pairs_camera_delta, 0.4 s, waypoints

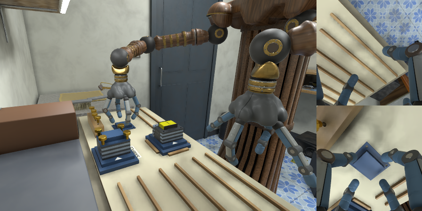R -171 60 870, -1 95 30, 87 -14 47, 82, tips 0 -51 179, 50 0 179, 0 51 179, -51 0 179. L 250 135 500, -2 95 31, 87 -13 47, 88, tips 0 54 179, 146 0 158, 0 -54 179, -146 0 157. Camera 391, 2 -95 -31

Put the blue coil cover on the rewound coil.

R: position x=+1 y=+23 z=+7 rotation rx=+0.0 ry=-0.1 rz=+0.4 grip=+1 thumb thumb_x=+0 thumb_y=-1 thumb_z=+0 index index_x=+0 index_y=+0 index_z=+0 middle middle_x=+0 middle_y=+0 middle_z=+0 ring ring_x=+0 ring_y=+0 ring_z=+0 | L: position x=+0 y=+0 z=+0 grip=-1 thumb thumb_x=+0 thumb_y=+1 thumb_z=+0 index index_x=+1 index_y=+0 index_z=+0 middle middle_x=+0 middle_y=+0 middle_z=+0 ring ring_x=+0 ring_y=+0 ring_z=+1
